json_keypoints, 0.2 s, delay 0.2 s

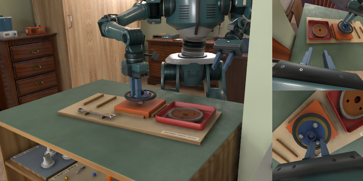R 557 -266 86, 0 1 -100, 74 67 0, 18. L 445 57 158, 55 -45 -70, -64 -77 -1, 36. Base. Camera 1516 -156 396, -95 -11 -30, -10 99 -4
{"right": {"points": [557.6, -267.0, 206.4, 543.4, -278.9, 86.4, 571.3, -253.6, 86.5]}, "left": {"points": [378.4, 111.2, 242.1, 427.0, 35.7, 157.8, 462.5, 78.9, 158.1]}, "base": [0.0, 0.0, 0.000]}

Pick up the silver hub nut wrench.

{"right": {"points": [557.5, -266.9, 215.7, 543.2, -278.9, 95.7, 571.2, -253.6, 95.8]}, "left": {"points": [378.5, 111.0, 241.9, 427.1, 35.5, 157.5, 462.7, 78.7, 157.8]}}
